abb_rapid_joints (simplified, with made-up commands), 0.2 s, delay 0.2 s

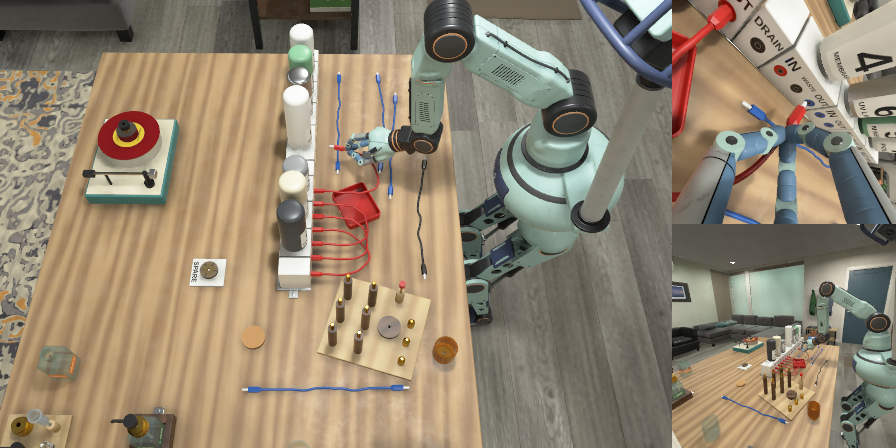R joints 2 42 136 15 -59 62, 479 -76 86, 76 -26 -60, 1 -91 41, 0, tips 0 -5 144, 6 5 144, -6 8 144. Torso joints 285. Base. Camera 505 965 1469, 1 -50 -87, -100 -1 0
MoveAbsJ [2.0,42.4,136.3,15.4,-58.6,61.7], v10, fine, tool0;
g_MoveTo 0.0;
Set_thumb [0.0,-5.4,144.0];
Set_index [5.9,4.7,144.2];
Set_middle [-5.8,7.5,144.0];
Set_torso [285.2];
Set_base [0.0,0.0,0.0];

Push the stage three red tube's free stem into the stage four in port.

MoveAbsJ [7.6,46.8,133.0,-3.6,-61.9,60.0], v400, fine, tool0;
Set_thumb [0.0,6.0,137.4];
Set_index [-1.5,-1.1,139.1];
Set_middle [9.2,-5.4,131.2];
Set_base [0.1,0.0,0.0];
